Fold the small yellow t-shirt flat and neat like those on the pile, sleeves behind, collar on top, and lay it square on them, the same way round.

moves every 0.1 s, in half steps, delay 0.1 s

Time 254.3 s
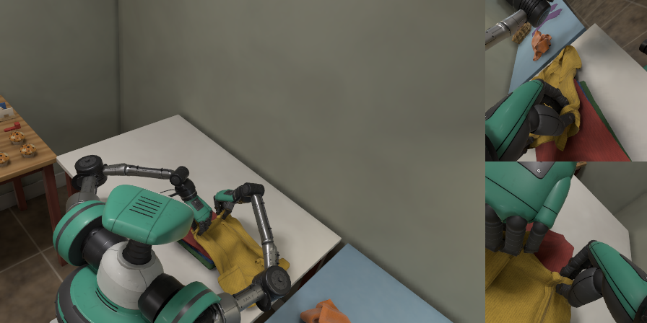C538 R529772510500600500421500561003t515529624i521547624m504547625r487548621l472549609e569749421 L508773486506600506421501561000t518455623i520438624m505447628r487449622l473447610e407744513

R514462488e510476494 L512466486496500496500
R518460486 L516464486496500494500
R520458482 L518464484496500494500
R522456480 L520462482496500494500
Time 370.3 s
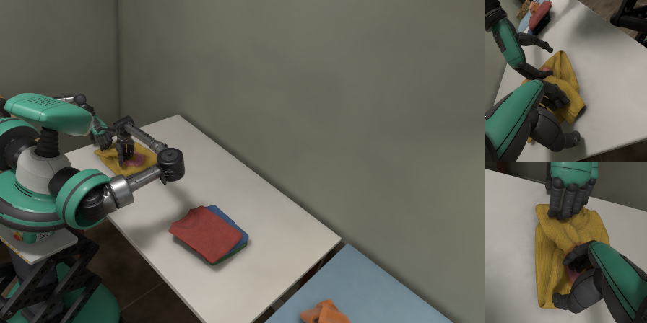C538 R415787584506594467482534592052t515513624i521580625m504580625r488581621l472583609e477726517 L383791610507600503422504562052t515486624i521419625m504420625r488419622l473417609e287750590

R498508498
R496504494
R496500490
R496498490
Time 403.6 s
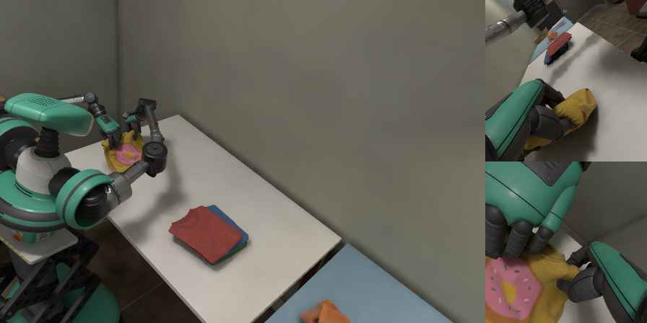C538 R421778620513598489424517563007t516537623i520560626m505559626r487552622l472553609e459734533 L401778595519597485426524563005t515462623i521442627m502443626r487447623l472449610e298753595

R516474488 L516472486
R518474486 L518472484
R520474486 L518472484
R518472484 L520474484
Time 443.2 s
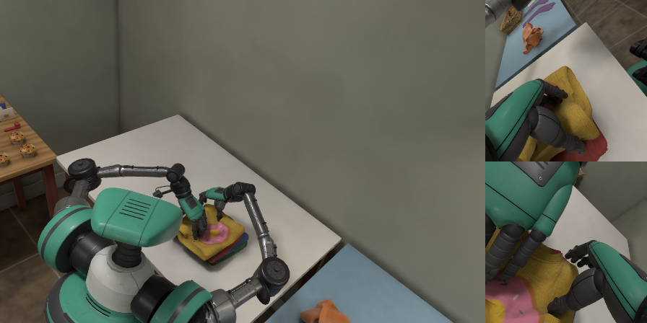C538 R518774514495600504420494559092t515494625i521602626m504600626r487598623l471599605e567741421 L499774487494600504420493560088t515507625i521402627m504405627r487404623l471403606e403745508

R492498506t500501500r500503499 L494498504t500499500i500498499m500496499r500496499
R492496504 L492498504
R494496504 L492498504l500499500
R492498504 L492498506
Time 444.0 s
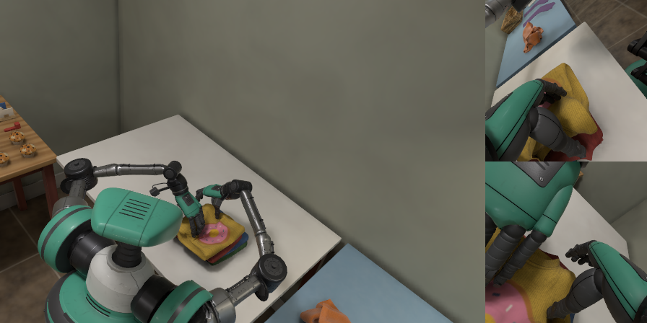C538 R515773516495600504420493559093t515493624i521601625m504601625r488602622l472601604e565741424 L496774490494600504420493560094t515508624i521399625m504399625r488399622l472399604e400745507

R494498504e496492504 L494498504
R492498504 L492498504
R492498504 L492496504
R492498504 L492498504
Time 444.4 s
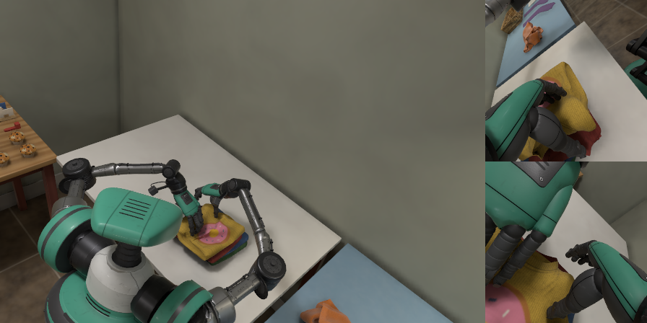C538 R514773517495600505420493559093t515493624i521601625m504601625r488602622l472601604e564739425 L494773491494600504420493560094t515508624i521399625m504399625r488399622l472399604e399744507

R492498504 L492498506
R492498504 L492498506
R494498504 L492496504
R494496506 L492496504
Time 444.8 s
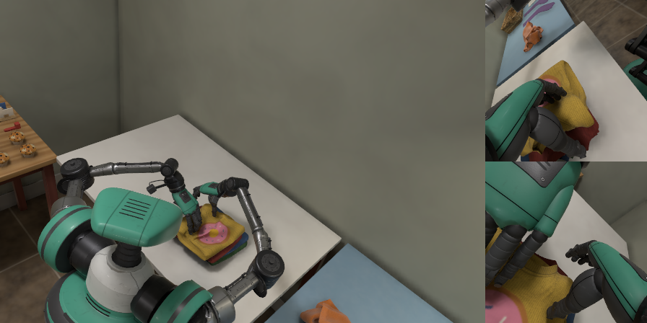C538 R512773518495600504420493559093t515493624i521601625m504601625r488602622l472601604e563739426 L493773492494600504420493560094t515508624i521399625m504399625r488399622l472399604e397744507

R492496506 L494498504
R490498504 L494498506
R492498504 L492498504
hold
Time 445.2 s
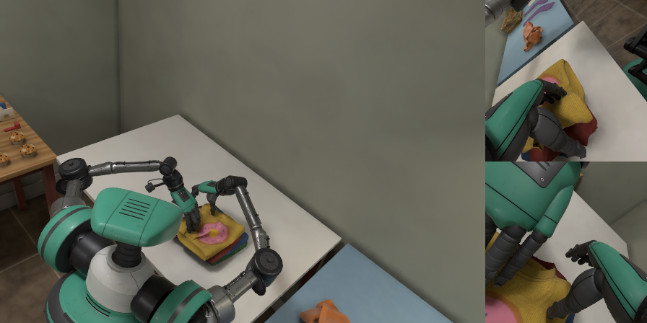C538 R510772520495600504420493559093t515493624i521601625m504601625r488602622l472601604e561739427 L491772493494600504420493560094t515508624i521399625m504399625r488399622l472399604e396744506

hold
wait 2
L500500500
R500496500 L500494500
R500488500 L498484500
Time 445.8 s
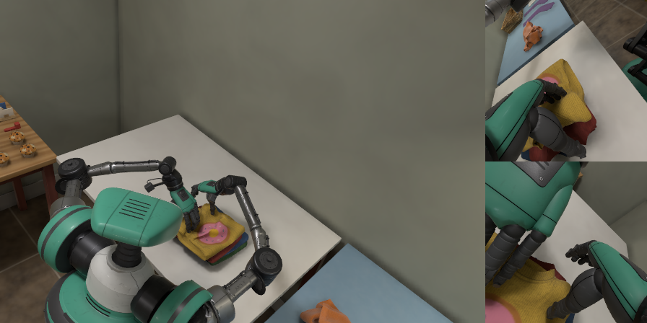C538 R510772520495600505420493559093t515493624i521601625m504601625r488602622l472601604e561739428 L491772493494600504420493560094t515508624i521399625m504399625r488399622l472399604e395744506

R500480498 L498474502
R500474498 L496470504
R500472500 L496470504
R498474500 L494474504498500498500
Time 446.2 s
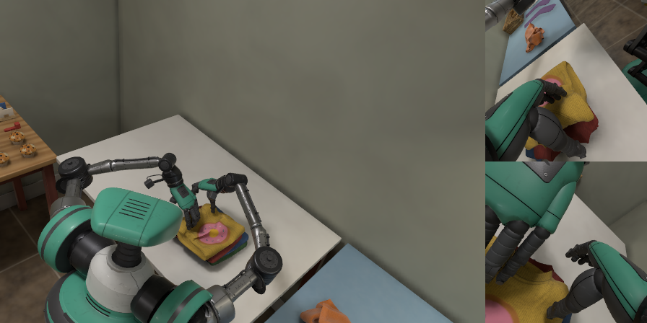C538 R510769520495600505420493559093t515493624i521601625m504601625r488602622l472601604e561737428 L491768494494600504420493560094t515508624i521399625m504399625r488399622l472399604e396743506

R500476500 L492480506498500496500
R502476502498500500500 L490482508496500494500
R504476502498500498500 L488482510494500492500
R508476504498500498500 L486484512494500492500
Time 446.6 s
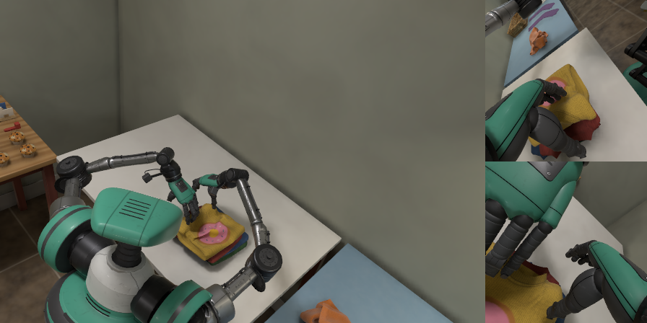C538 R511763520495600504420493560093t515493624i521601625m504601625r488602622l472601604e560735429 L489763495497600502420496560094t515508624i521399625m504399625r488399622l472399604e394742506

R512476508498500498500 L484484514494500492500
R516478510498500496500e490478506 L482486516494500492500e476494490
R520480510 L480488518494500492500
R522482512498500498500 L478488518496500492500
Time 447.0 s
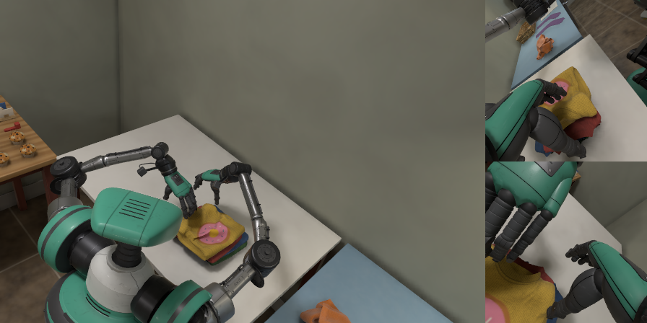C538 R513759521497600502420496560093t515493624i521601625m504601625r488602622l472601604e558732430 L486760498503600497420504560094t515508624i521399625m504399625r488399622l472399604e390742504

R524484512498500498500 L478492518496500492500
R524486514498500496500 L478494520494500492500
R526488514 L480494520494500494500
R524490514 L480496518496500494500
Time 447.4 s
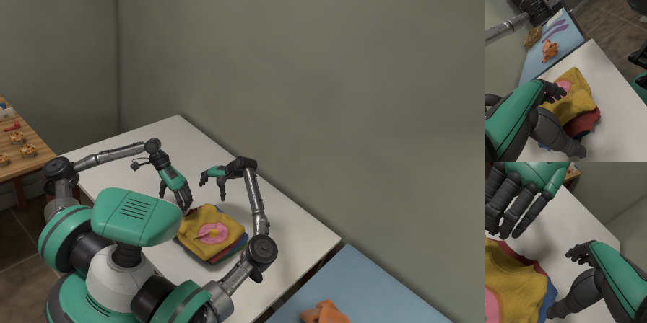C538 R518755524498600501420498560093t515493624i521601625m504601625r488602622l472601604e555729432 L482758502510599493421512560094t515508624i521399625m504399625r488399622l472399604e385742502

R524492512500500498500 L480498518496500496500
R520494510 L482498516496500496500
R514498508498500498500 L488498510
L494500504
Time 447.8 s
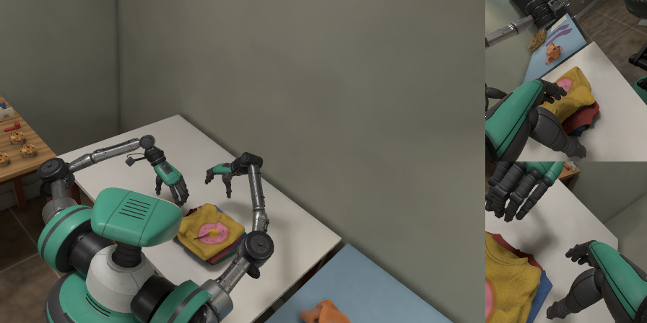C538 R523754526499600501420499560093t515493624i521601625m504601625r488602622l472601604e552728434 L478757506513599490421517559094t515508624i521399625m504399625r488399622l472399604e381743501

hold
R500498498
hold
L498500504500498498500
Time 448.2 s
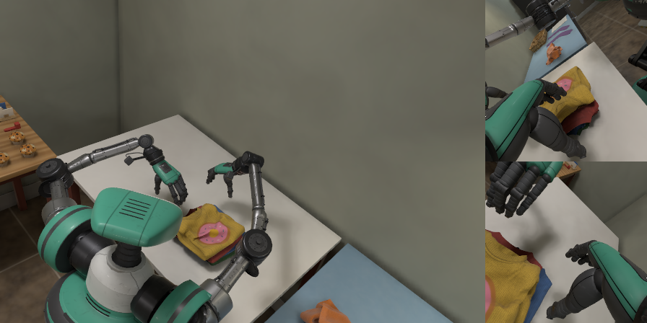C538 R524754527500600500420500560093t515493624i521601625m504601625r488602622l472601604e551727435 L477757507513599490421517559094t515508624i521399625m504399625r488399622l472399604e381743500

L494500510498498496500
L490502518496498494500
L490504520496496492500
L488506522496496492500
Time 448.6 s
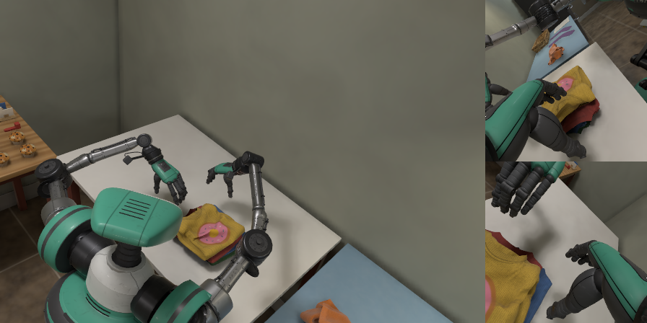C538 R524754527500600500420500560093t515493624i521601625m504601625r488602622l472601604e551727435 L477758509516598488421520558094t515508624i521399625m504399625r488399622l472399604e380743500

L488506526494496492500
L488508526494496490500
L488512526494494490500
L488512524494494490500
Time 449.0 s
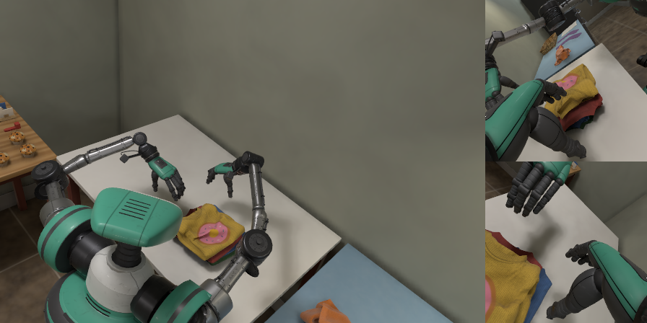C538 R524754527500600500420500560093t515493624i521601625m504601625r488602622l472601604e551727435 L475759514523596485421528554094t515508624i521399625m504399625r488399622l472399604e377744498

L490512524494494490500
L492514522492496488500
L494516522492496488500
L496518520494494488500
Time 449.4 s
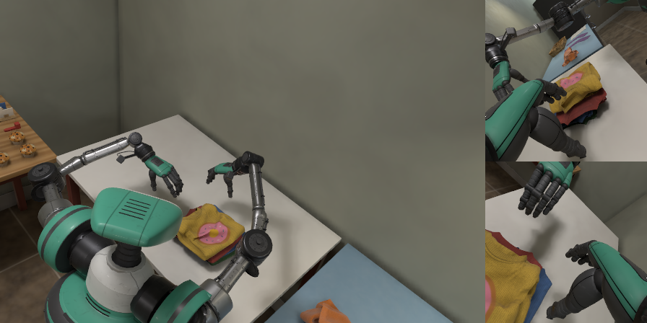C538 R524754527500600500420500560093t515493624i521601625m504601625r488602622l472601604e551727435 L473762519531593480421537549094t515508624i521399625m504399625r488399622l472399604e375746496

L498520518494494488500
L498522516494496488500
L498524516494496488500
L500526514494496488500
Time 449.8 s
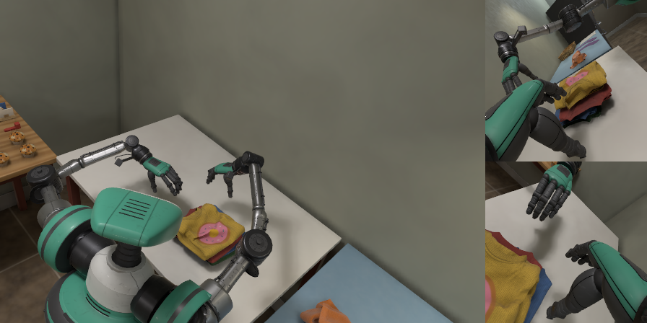C538 R524754527500600500420500560093t515493624i521601625m504601625r488602622l472601604e551727435 L473766523540589477423546544094t515508624i521399625m504399625r488399622l472399604e373748495

L500526514494496488500
L500526512494498488500
L500526510494498488500e500506498
L502526510496496490500
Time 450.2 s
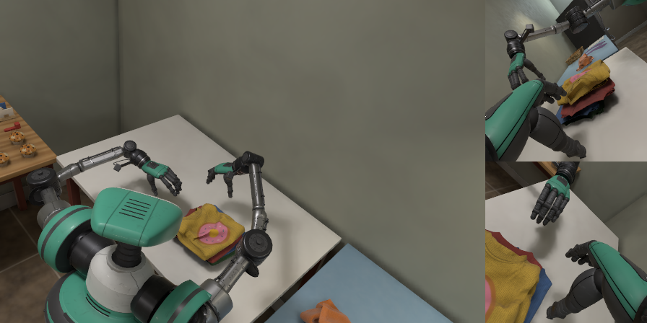C538 R524754527500600500420500560093t515493624i521601625m504601625r488602622l472601604e551727435 L473772526549583474427555540094t515508624i521399625m504399625r488399622l472399604e373750494

L502524508496496490500
L502524504496498492500
L502520504496498492500
L502514504
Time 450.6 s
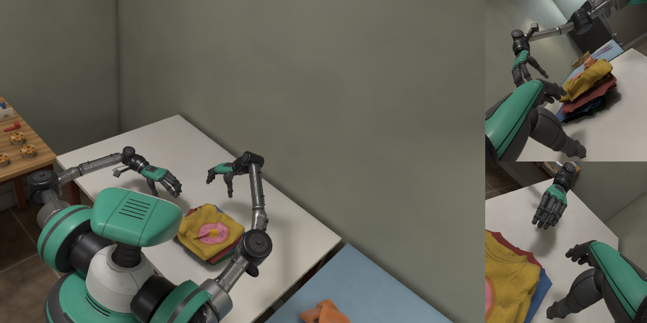C538 R524754527500600500420500560093t515493624i521601625m504601625r488602622l472601604e551727435 L474777528555578472430562536094t515508624i521399625m504399625r488399622l472399604e373752494

hold
L500500500500500500500
hold
hold
R506500500500502500500 L496492492502502502500
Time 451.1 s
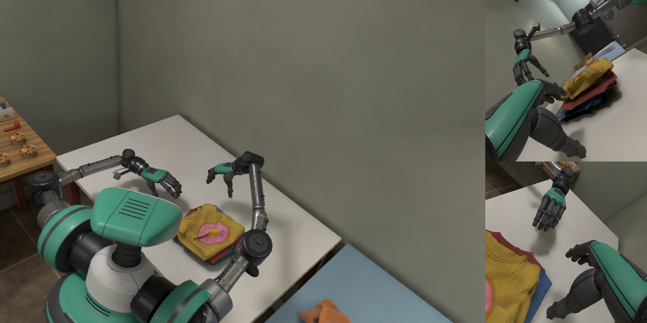C538 R524754527500600500420500560093t515493624i521601625m504601625r488602622l472601604e551727435 L474779528557577471431564535094t515508624i521399625m504399625r488399622l472399604e374753494

R512500500502504500500 L492486484502504506500
R516500498 L488480478504504508500
R518500498500504502500 L488478476504504508500
R520502498 L488478476506504508500
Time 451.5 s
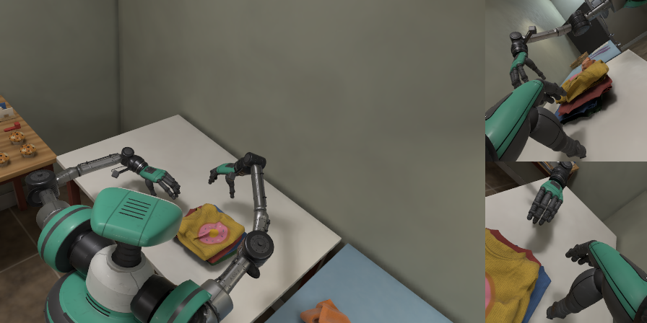C538 R527754527500600501421500561093t515493624i521601625m504601625r488602622l472601604e552728434 L472776525553580472430560538094t515508624i521399625m504399625r488399622l472399604e372751493

R520504500500504500500 L488478476506506510500
R518504500500506500500 L488478474504506510500
R518504498500506500500 L488478472504506510500
R520506498502506500500 L488478468506506510500
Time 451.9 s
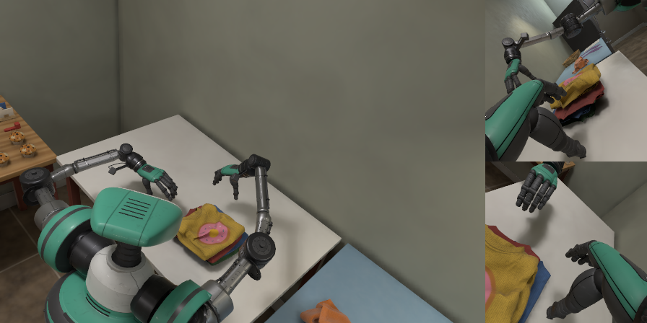C538 R531755527499600500423499564093t515493624i521601625m504601625r488602622l472601604e554728433 L469772520546584473427554543094t515508624i521399625m504399625r488399622l472399604e369748491

R522506498502506500500 L490480468506508512500
R522506498 L492482468506508512500
R520508500500504502500 L492486470508508512500
R520510500500506502500 L494492468510508512500
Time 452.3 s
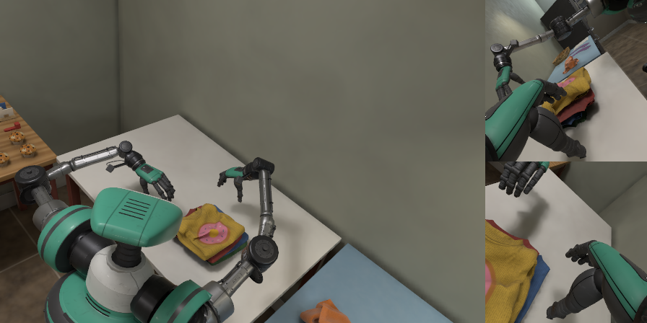C538 R536756526499600501426499567093t515493624i521601625m504601625r488602622l472601604e556729432 L467768513538589475425545549094t515508624i521399625m504399625r488399622l472399604e367745490

R520512500502508500500 L496494466512508512500
R518512500502508500500 L498496464514508512500
R516512500500506502500 L498498462518510512500
R516512500500506502500 L498498460520510512500
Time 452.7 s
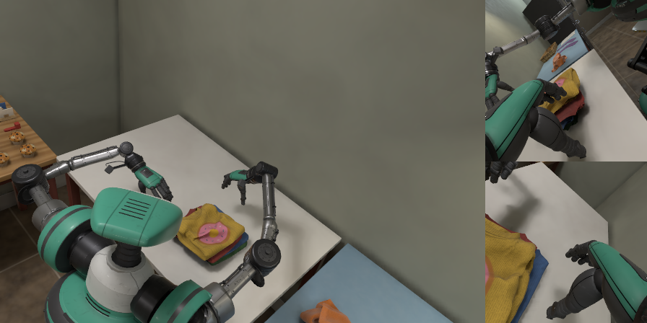C538 R540759526498600502429497571093t515493624i521601625m504601625r488602622l472601604e558731430 L465767506528594483425533558094t515508624i521399625m504399625r488399622l472399604e365743489

R516514500500506500500e510500492 L500498458520510512500
R514518500500504500500 L504498456518510512500
R514518502498500502500 L506498456518512512500
R514522504498500504500 L508498456520512512500
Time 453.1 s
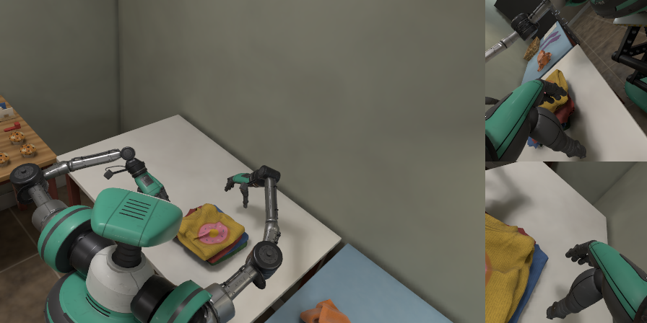C538 R543763526497600502432497573093t515493624i521601625m504601625r488602622l472601604e560732429 L465767498519598496428517567094t515508624i521399625m504399625r488399622l472399604e365742488

R512526504498500502500 L508500456520510512500e510494510
R512528502496500502500 L512498456520510510500
R510528502496500502500 L514498456520510510500
R510532502498500502500 L518500458518510512500
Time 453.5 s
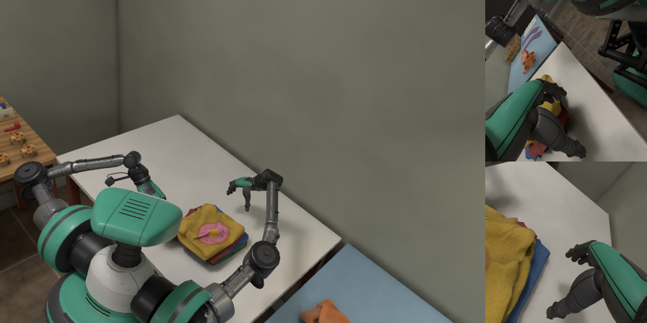C538 R546768527495600499432497573093t515493624i521601625m504601625r488602622l472601604e558734430 L466767489511599510433500574094t515508624i521399625m504399625r488399622l472399604e367741491

R510532502498500502500 L520500462518510512500
R508532502496500504500 L524500464520512512500
R506530502 L526500466518510510500
R504528500498500502500 L530502466514506502500
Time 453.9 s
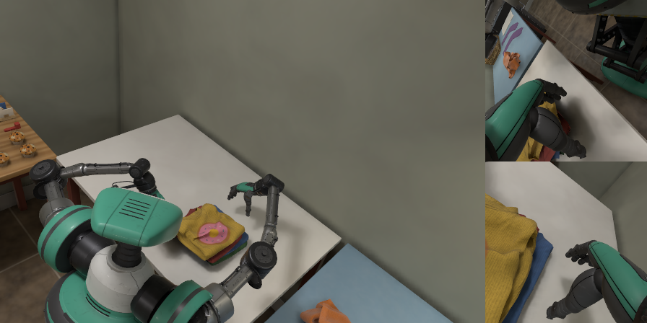C538 R547775527493600497432497573093t515493624i521601625m504601625r488602622l472601604e557737432 L470767481504597524440483578094t515508624i521399625m504399625r488399622l472399604e376743498

R502526500498500502500 L534506464512502496500
R500524500496500504500 L540512464510500494500e540500520
R500526500496500504500 L544516464510500492500
R500524500496500504500 L544520466510502492500
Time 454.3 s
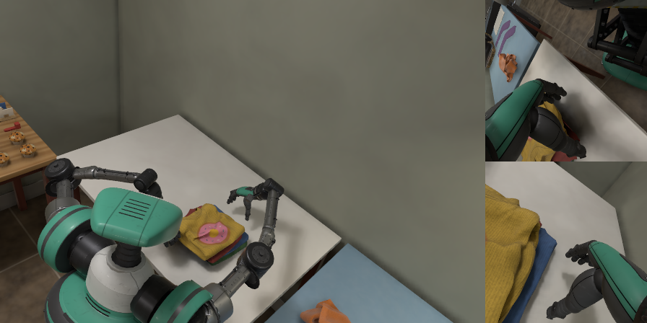C538 R548781527490599495432497573093t515493624i521601625m504601625r488602622l472601604e555740433 L478769474506594533440477577094t515508624i521399625m504399625r488399622l472399604e387744503

R500522500496500502500 L542524468508502492500
R500520500496500502500 L536526474508500494500
R500522498496500504500 L530528480508500494500
R500520498496500504500 L522528488508502494500
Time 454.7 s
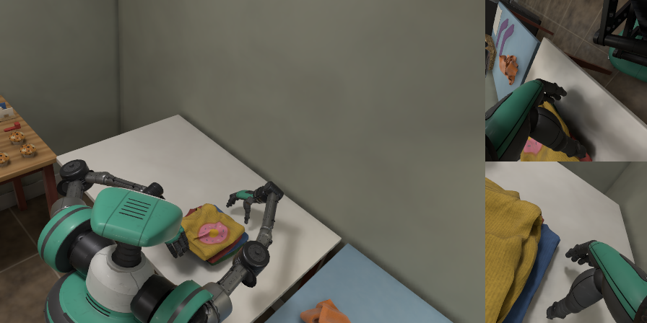C538 R548786527488599492432498573093t515493624i521601625m504601625r488602622l472601604e552742435 L487775468511591539440475576094t515508624i521399625m504399625r488399622l472399604e397746506

R498518500 L516526494508502494500
R498516500498502502500 L510528500506502494500
R498516498496500502500 L506532504504502496500
R500516498496500502500 L504534506502502498500
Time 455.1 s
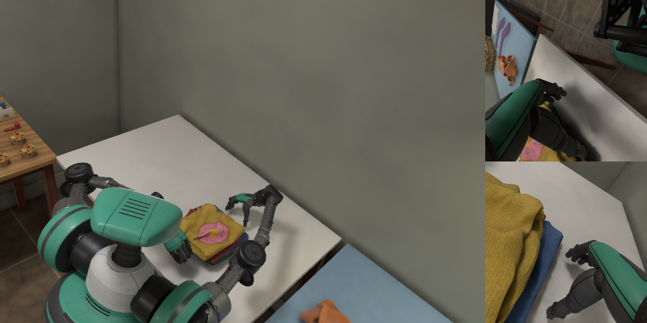C538 R548790527486598490433498574093t515493624i521601625m504601625r488602622l472601604e549743437 L490781467515589543439474575094t515508624i521399625m504399625r488399622l472399604e400749507

R498514500498500502500 L506534508502502498500
R498512498498500502500 L506534508502502498500
R500510498498500502500 L504530506502502498500
R500506498 L502518502
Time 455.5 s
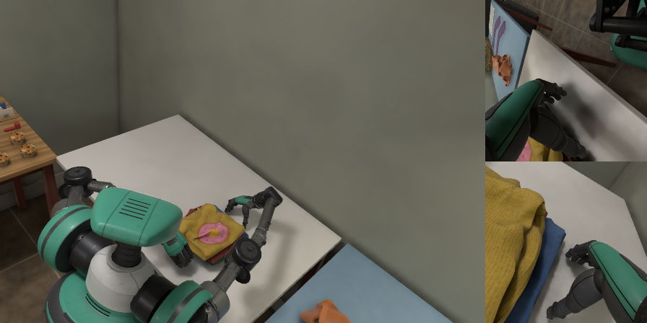C538 R547793527484598488432498574093t515493624i521601625m504601625r488602622l472601604e546744439 L491788469517588544440473576094t515508624i521399625m504399625r488399622l472399604e398753506

L500506500
hold
hold
R498500498 L502498502
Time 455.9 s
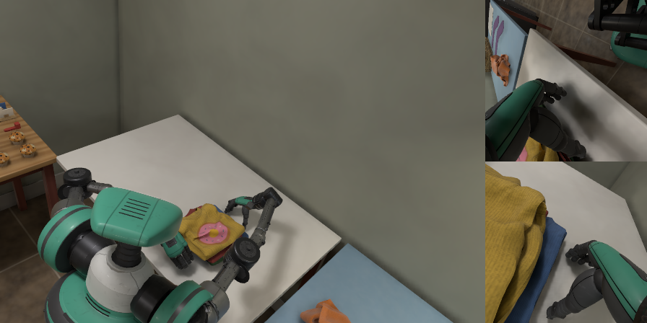C538 R547794527484598487432498574093t515493624i521601625m504601625r488602622l472601604e545744440 L492790469517588545440473576094t515508624i521399625m504399625r488399622l472399604e398754505

R494500496
R494500494500498500500 L504500502
R494498494 L504500502
R494498494500498502500 L502500504
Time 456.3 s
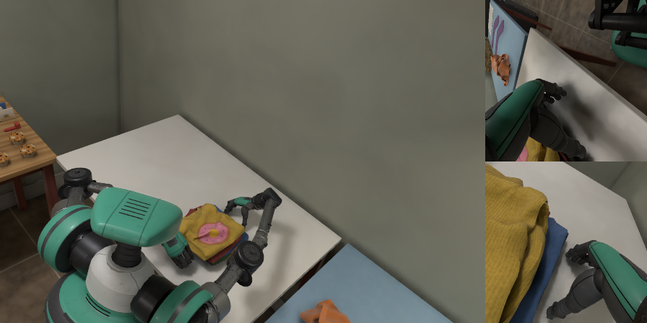C538 R546794526484598487432498573093t515493624i521601625m504601625r488602622l472601604e548745438 L492790470517588544440473576094t515508624i521399625m504399625r488399622l472399604e398754505

R496498494 L502498504
R494500494500498500500 L504498504
R494500494
R494500494500498500500 L502500502
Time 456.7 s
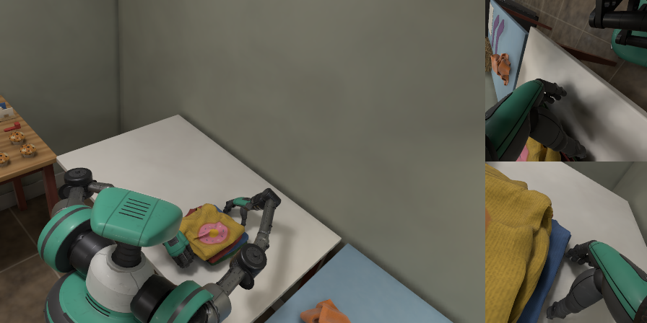C538 R545794525484598487431498572093t515493624i521601625m504601625r488602622l472601604e551746436 L493790471517588544440473576094t515508624i521399625m504399625r488399622l472399604e398754505

R496498494 L504500504
R494498494500498500500
R494498494500498500500 L502498502
R494498494500498500500 L502498502
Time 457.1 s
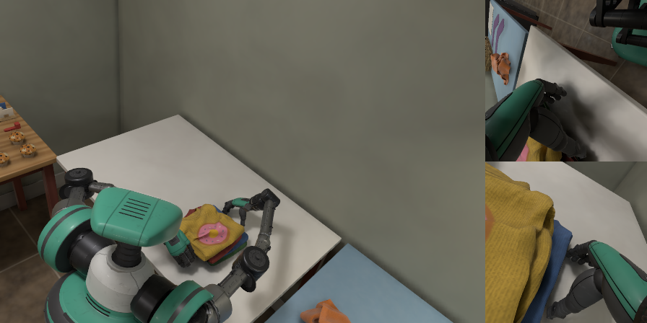C538 R544794524484598487430498571093t515493624i520601625m504601625r488602622l472601604e553747434 L494790471517588544440473576094t515508624i521399625m504399625r488399622l472399604e399754505

R494498494500498500500i501500500 L504500504
R494500494 L504500504t499499500
R494500492500498500500e512496494 L504500504
R494500492
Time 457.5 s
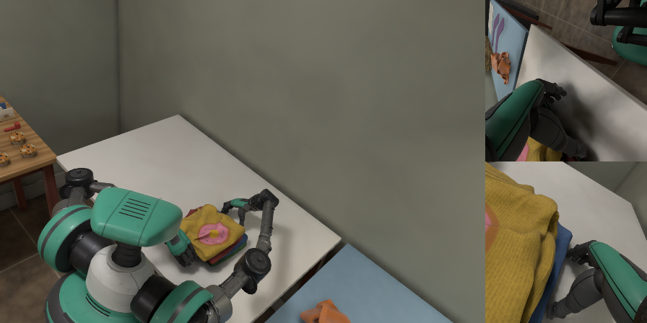C538 R543794523484598487429498571094t515493624i520602625m504601625r488602622l472601604e554748433 L494790472517588544440473576093t516507624i521399625m504399625r488399622l472399604e399754505

R496498494500498500500 L502498502
R494498494i502499501 L502498502t498500500
R494498494500496500500 L504498504
R494500494i501498501 Lt498501500
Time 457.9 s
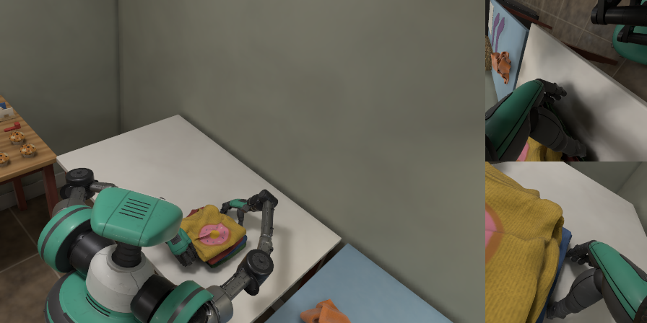C538 R542794522484598486428498570094t515493624i521602625m504601625r488602622l472601604e556747431 L495790473517588544440473576093t515507624i521399625m504399625r488399622l472399604e400754506

R494500494 L504500502
R496500492500498500500 L504500504t500501500
R494500492 Le502492502
R494500494 L502498504
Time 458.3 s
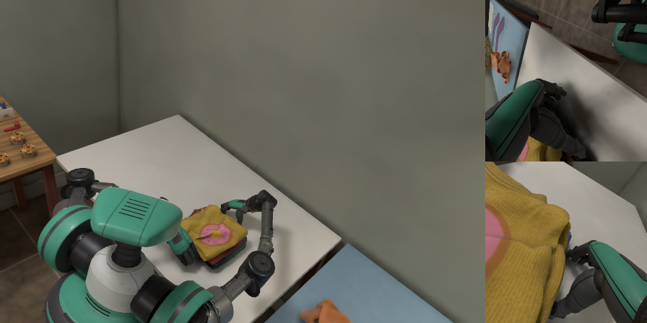C538 R541794520485598486427498569093t515493624i521601626m504601625r488602622l472601604e557748430 L496790473517588544440473576094t515508624i521399625m504399625r488399622l472399604e400754506

R494500494500498500500i501498500 L502500504
R494498494 L504500504
R494498494500496500500i501499499
L502498502t500499500
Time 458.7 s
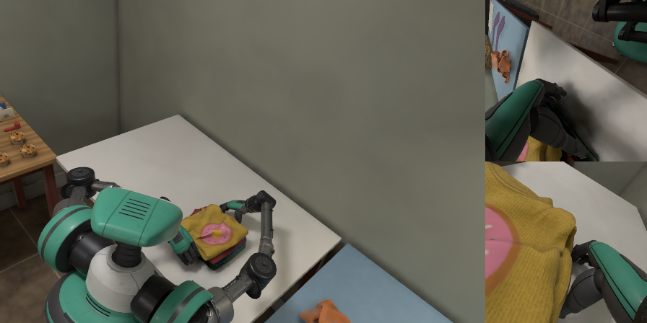C538 R539794519485598486427498568093t515493624i521599626m504601625r488602622l472601604e558748429 L497790474517588544440473576094t515508624i521399625m504399625r488399622l473399604e400753506

Ll499501500
Ri500501500
Ll499501501
Ll499498499
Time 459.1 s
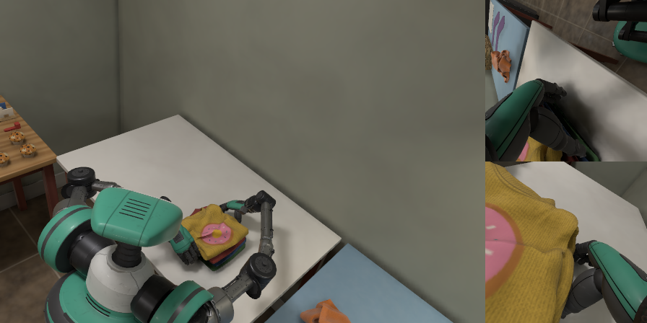C538 R539794519485598486426498567093t515493624i521600625m504601625r488602622l472601604e558748429 L497790474517588544440473576093t515507624i521399625m504399625r488399622l472399604e401753506

Ri501501500 Ll499499500
Ll499501501
R498498498
Ll500502501
hold
